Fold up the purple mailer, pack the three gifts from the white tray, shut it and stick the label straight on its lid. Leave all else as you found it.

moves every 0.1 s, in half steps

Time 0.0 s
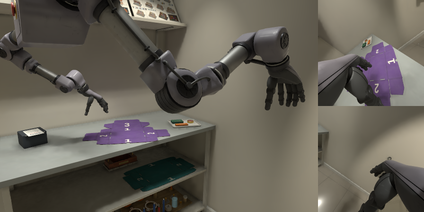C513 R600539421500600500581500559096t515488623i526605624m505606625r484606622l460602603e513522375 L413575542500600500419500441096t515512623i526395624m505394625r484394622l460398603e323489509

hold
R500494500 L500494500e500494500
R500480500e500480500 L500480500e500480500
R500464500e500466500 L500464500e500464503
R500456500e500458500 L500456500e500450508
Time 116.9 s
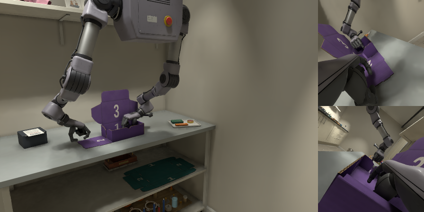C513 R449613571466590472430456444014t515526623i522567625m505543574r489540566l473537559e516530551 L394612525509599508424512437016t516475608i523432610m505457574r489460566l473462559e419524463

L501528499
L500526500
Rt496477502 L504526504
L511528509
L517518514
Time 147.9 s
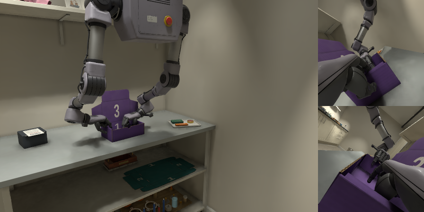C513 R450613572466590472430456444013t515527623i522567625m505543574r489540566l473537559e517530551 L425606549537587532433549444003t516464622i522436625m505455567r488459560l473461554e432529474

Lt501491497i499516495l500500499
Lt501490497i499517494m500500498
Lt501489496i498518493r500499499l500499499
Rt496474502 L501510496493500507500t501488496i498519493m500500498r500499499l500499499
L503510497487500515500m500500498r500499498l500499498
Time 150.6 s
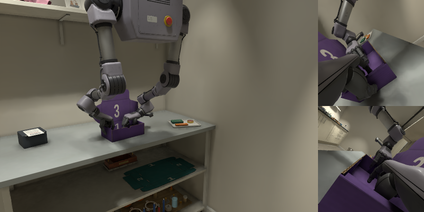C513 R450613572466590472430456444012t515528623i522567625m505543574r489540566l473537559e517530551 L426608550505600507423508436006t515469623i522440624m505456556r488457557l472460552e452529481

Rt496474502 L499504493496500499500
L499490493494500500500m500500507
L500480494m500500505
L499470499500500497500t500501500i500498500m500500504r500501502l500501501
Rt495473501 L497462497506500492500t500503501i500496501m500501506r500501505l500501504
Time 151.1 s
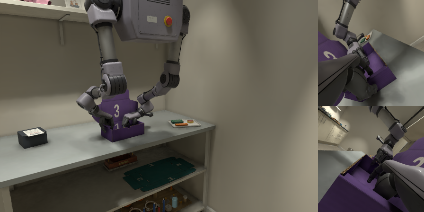C513 R450613572466590472430456444012t515528624i522567625m505543574r489540566l473537559e517530551 L425604549505600505423507436006t515469623i522440624m505456564r488458557l472460553e453529480

R503510497 L499458499510500487500t500504501i500495501m500500506r500501505l500501504
R504492499497498503500 L500456497511500486500t500504501i500496501m500500506r500501505l500501504
R507468501497496506500 L500454497510500487500i500497501m500500505r500501504l500501503
R507438504496498507500t497481499 L493446493504500493500m500500504r500501503l500501503
R507418504496500507500t501506499 L485440487500500500500
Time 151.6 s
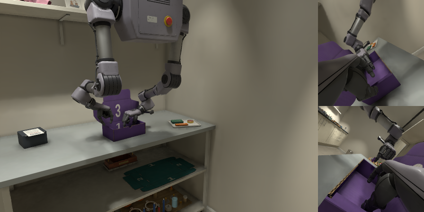C513 R450605572464588470432453443037t511503625i522567625m505543574r489540566l473537559e520530548 L425590548515598513425520437013t515474624i522434625m505456573r489460565l473462559e448528472

R515414510499500501500t504519499 L480438486497500503500i500499500
R532418522504500493500t504520499 L485444487497500503500r500500501
R553432537514500480500t503513499 L492470494
R569446548523500472500 L499494499
R576452555524500468500 L500502500
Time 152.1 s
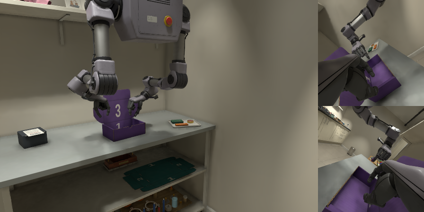C513 R461586580474594479428467440015t515525624i522567625m505543574r489540566l473537559e528529540 L421579546513599511424517437014t515474624i522433625m505456574r489460566l473462560e446527467

R570458552522500471500t500501500
R539476529
R514492509503500494500
hold
hold
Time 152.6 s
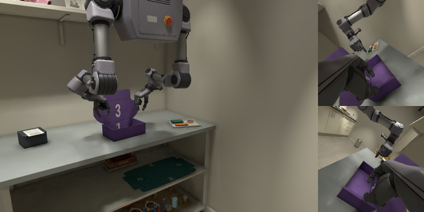C513 R471580587487598489424483437015t515525624i522567625m505543574r489540566l473537559e532529541 L421579546513599511424517437014t515474624i522433625m505456574r489460566l473462560e446527467

hold
hold
R499502501 L500502503
R497502503
hold
R500500500
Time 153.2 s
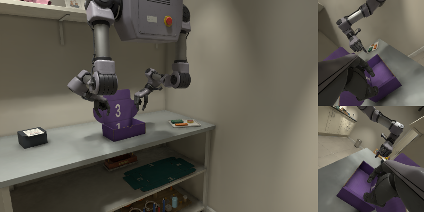C513 R471580588487598489424483437015t515525624i522567625m505543574r489540566l473537559e531529541 L421579546513599511424517437014t515474624i522433625m505456574r489460566l473462560e446527467

hold
hold
Rt500498500i500503501m500500501
Rt500489502i501514503m500502516
Rt500476502i503527502m500516537
Rt500469499i503529499m500547546
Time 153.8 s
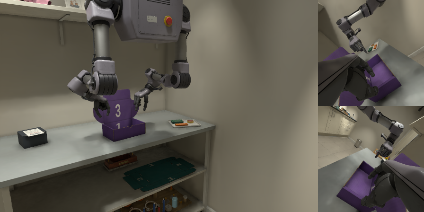C513 R471580588487598489424483437047t515508627i524589628m505551604r489540566l473537559e531529541 L421579546513599511424517437014t515474624i522433625m505456574r489460566l473462560e446527467

Rt500474497i502523496m500558532
Rm500539512
Rm500521500
hold
hold
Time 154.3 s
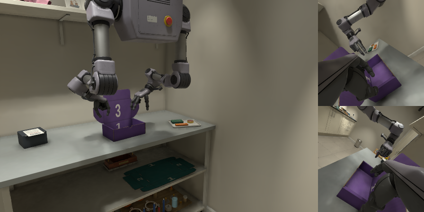C513 R471580588487598489424483437096t515488623i526606624m505605625r489540566l473537559e531529541 L421579546513599511424517437014t515474624i522433625m505456574r489460566l473462560e446527467

hold
B496502504
B486505513
B473510524
B460514535
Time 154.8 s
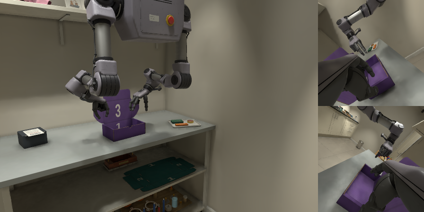C513 R470580579487598488427483434096t515488623i526606624m505606625r489540566l473537559e532529537 L422579535512598512428517433014t515474624i522433625m505456574r489460566l473462560e449527460

B450518543
B445519548
B441520551
B442520551
B446518548
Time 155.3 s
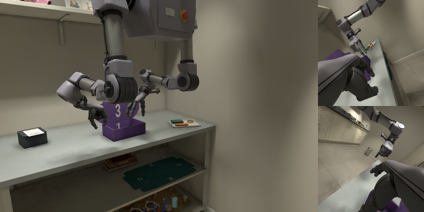C513 R469580543490598486441483421096t515488623i526606624m505606625r489540566l473537559e537529515 L430579491510598514441517421014t515474624i522433625m505456574r489460566l473462560e470527424

B452516543
B462513534
B474510524
B487505512
hold
